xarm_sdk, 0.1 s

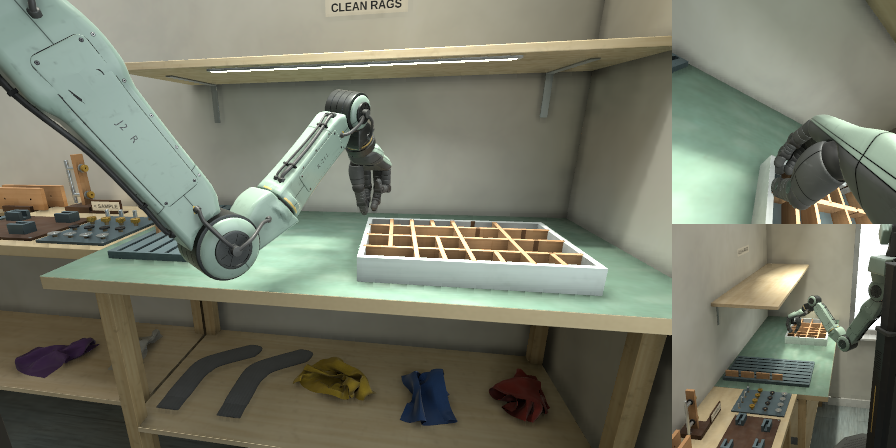R 627 282 99, 7 5 -100, 76 65 9, 15, tips 19 39 148, 31 73 150, 8 73 150, -13 48 79. Base. Camera 255 -464 295, 35 89 -28, 93 -37 -2
arm.set_servo_cartesian([627.1, 282.2, 98.8, 175.1, 0.4, 130.7])
arm.set_gripper_position(109)
arm.move_thumb(19.3, 39.4, 148.0)
arm.move_index(30.5, 73.3, 149.8)
arm.move_middle(8.1, 73.3, 149.5)
arm.move_ring(-13.5, 48.3, 79.4)
base.move(0.0, 0.0, 0.0)

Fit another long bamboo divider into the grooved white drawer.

arm.set_servo_cartesian([604.5, 335.5, 99.1, 174.1, 0.0, 144.9])
arm.set_gripper_position(110)
arm.move_thumb(19.3, 38.8, 148.2)
arm.move_index(30.5, 73.2, 149.4)
arm.move_middle(8.0, 73.2, 149.5)
arm.move_ring(-13.5, 48.3, 79.5)
